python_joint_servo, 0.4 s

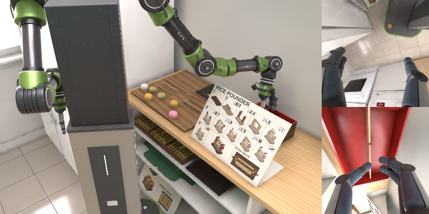R joints 81 29 59 -22 -107 -27, 117 -789 133, -2 -31 -95, 59 -77 24, 15, tips 0 -17 145, 12 16 147, -12 16 147. L joints 3 -49 131 0 -108 0, 145 223 124, 25 1 -97, -97 -5 -25, 126, tips 0 75 145, 12 -74 147, -12 -74 147. Torso joints 836. Base. Camera -1080 -183 987, 83 -5 -56, -7 -100 -2
right.servo_j([1.421, 0.512, 1.034, -0.380, -1.865, -0.465])
right.gripper.move(0.015)
right.move_thumb(0.000, -0.017, 0.145)
right.move_index(0.012, 0.016, 0.147)
right.move_middle(-0.012, 0.016, 0.147)
left.servo_j([0.059, -0.847, 2.280, -0.003, -1.880, -0.007])
left.gripper.move(0.126)
left.move_thumb(0.000, 0.075, 0.145)
left.move_index(0.012, -0.074, 0.147)
left.move_middle(-0.012, -0.074, 0.147)
torso.move(0.836)
base.move(0.000, 0.000, 0.000)

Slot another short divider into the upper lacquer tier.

right.servo_j([1.389, 0.263, 1.440, -0.442, -1.624, -0.981])
right.gripper.move(0.016)
